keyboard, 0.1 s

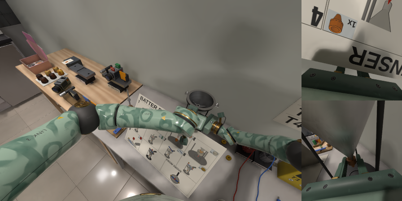R 261 601 437, -66 17 73, 74 -1 68, 27. L 189 444 330, 44 65 62, -83 3 56, 28. Base. Head 0 47. Camera 1536, 0 73 68, 100 0 0

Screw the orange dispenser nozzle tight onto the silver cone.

R> a1 w1 e7 z13
